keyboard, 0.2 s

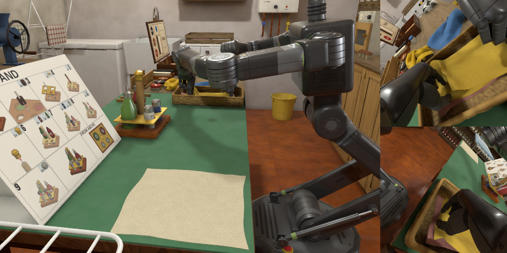R 183 363 1328, 0 100 0, -14 0 -99, 8, tips 15 31 124, 15 63 125, 6 44 74, -10 40 66, -21 39 59. L 0 365 1322, 0 100 1, -15 1 -99, 13, tips 15 -28 124, 15 -67 125, 7 -43 74, -10 -40 66, -21 -39 60. Base. Camera 385, 0 36 93, 100 0 0

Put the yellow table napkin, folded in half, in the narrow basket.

L> a1 r1 s4 x8 thumb 1 -8 -2 index 2 8 -2 middle 0 0 -2 ring 0 0 -1 little 0 0 -2
